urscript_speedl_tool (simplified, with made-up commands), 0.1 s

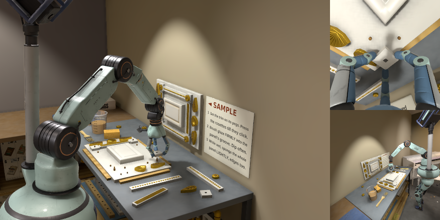R -30 685 1623, 6 100 3, 72 -7 69, 48, tips 0 -31 147, 28 16 146, -28 17 147. Base. Camera 755, 0 27 96, 100 -1 0

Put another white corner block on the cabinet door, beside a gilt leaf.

speedl(in_tool([0.002, -0.001, 0.016, 0.00, 0.00, 0.00]), a=5)
rq_move(195)
set_thumb([0.000, 0.000, 0.000])
set_index([0.000, 0.000, 0.000])
set_middle([0.000, 0.000, 0.000])
set_base([0.000, 0.000, 0.00])
